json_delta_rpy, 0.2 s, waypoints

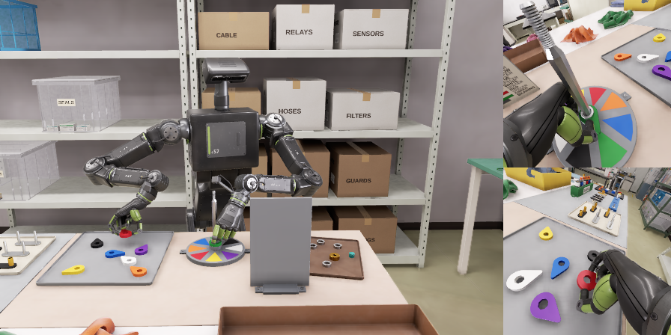R 325 -409 37, 37 -8 -93, -20 -98 1, 23, tips 16 21 107, 17 73 108, 6 45 62, -10 43 56, -22 42 51. L 450 -114 42, -16 -35 -93, -91 42 -1, 19, tips 17 -23 106, 17 -70 109, 6 -44 63, -10 -43 56, -22 -41 52. Base. Camera 1701 -311 642, -93 24 -26, 25 97 0

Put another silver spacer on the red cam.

{"right": {"position": {"x": 29.7, "y": 26.4, "z": 22.7}, "rotation": {"roll": 0.1, "pitch": 0.0, "yaw": 9.5}, "grip": 0.08, "thumb": {"thumb_x": 0.0, "thumb_y": 4.8, "thumb_z": -1.7}, "index": {"index_x": 0.0, "index_y": -4.4, "index_z": -1.3}, "middle": {"middle_x": 0.0, "middle_y": 0.0, "middle_z": 0.9}, "ring": {"ring_x": 0.7, "ring_y": -0.6, "ring_z": 0.4}, "little": {"little_x": 0.4, "little_y": 0.0, "little_z": -0.2}}, "left": {"position": {"x": 3.9, "y": 8.0, "z": 11.9}, "rotation": {"roll": 0.0, "pitch": -0.1, "yaw": 0.0}, "grip": 0.23, "thumb": {"thumb_x": 0.0, "thumb_y": 2.0, "thumb_z": 0.0}, "index": {"index_x": -0.4, "index_y": -4.0, "index_z": -0.7}, "middle": {"middle_x": 0.0, "middle_y": 2.0, "middle_z": 7.0}, "ring": {"ring_x": 0.0, "ring_y": 2.0, "ring_z": 6.0}, "little": {"little_x": 0.1, "little_y": 0.8, "little_z": 3.7}}, "base": {"forward": -0.2, "left": -0.1, "turn_left": 0.0}}
